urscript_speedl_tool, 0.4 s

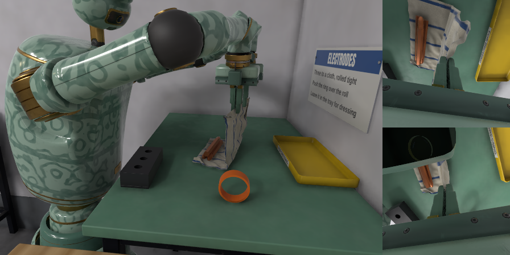R 132 159 701, 5 99 10, 94 -2 -34, 2. L 167 160 787, 0 99 -10, 94 -3 -33, 2. Base. Camera 1184, 1 30 95, 100 -3 0

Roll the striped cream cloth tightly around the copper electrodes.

speedl(in_tool([0.003, -0.198, -0.043, 0.03, 0.00, 0.00]), a=5) # right
rq_move(250) # right
speedl(in_tool([-0.005, -0.196, -0.047, 0.04, -0.01, 0.00]), a=5) # left
rq_move(255) # left
set_base([0.000, 0.000, 0.000])
